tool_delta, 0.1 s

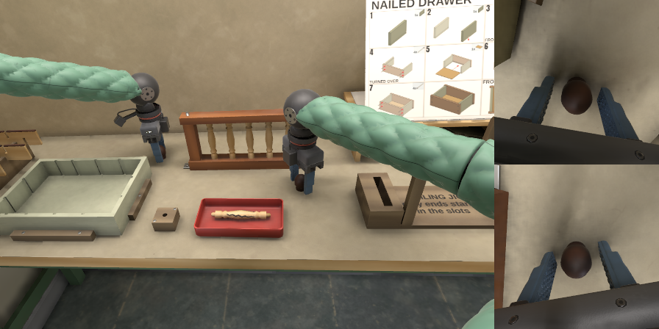R 100 539 646, 0 100 0, 43 0 -90, 52. L -308 540 830, 0 100 0, -9 0 100, 54. Camera 1360, -4 59 81, 100 7 0

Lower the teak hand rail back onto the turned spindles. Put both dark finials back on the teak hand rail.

R500500501500500500468 L500500500500500500466
